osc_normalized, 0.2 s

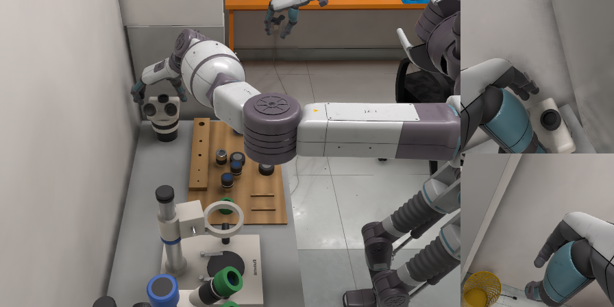R 441 -600 1053, 18 -3 -98, 97 -17 18, 15, tips 22 33 154, 23 83 155, 9 55 93. L 825 -279 1011, 0 -17 -99, -100 0 0, 114, tips 21 9 153, 34 -125 155, 9 -125 155. Base. Camera 618 868 1893, 0 -71 -70, -100 1 0

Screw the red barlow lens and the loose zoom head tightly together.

[0.000, 0.000, 0.000, 0.000, 0.000, 0.000, 0.75, 0.000, 0.000, 0.000, 0.000, 0.000, 0.000, 0.000, 0.000, 0.000, 0.004, -0.003, -0.116, 0.000, 0.000, 0.000, -0.92, 0.000, 0.000, 0.000, 0.000, 0.000, 0.000, 0.000, 0.000, 0.000, 0.000, 0.000, 0.000]
